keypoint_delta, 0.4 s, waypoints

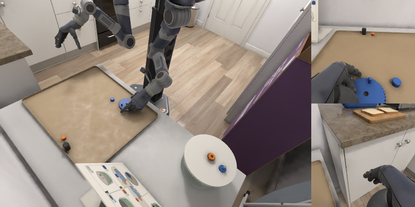R -402 567 845, 5 86 -51, -100 7 2, 96, tips 15 -12 123, 21 106 124, 4 106 125, -13 107 122, -28 104 102. L -51 708 591, -56 79 23, 39 1 92, 68, tips 15 10 124, 15 -103 124, 7 -43 74, -10 -40 66, -22 -40 59. Base. Camera 726, 11 75 65, 99 -14 0

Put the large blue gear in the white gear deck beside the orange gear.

R500500500 L499501500496501490505501511t500490501i500512501m500500500r500500500l500500500
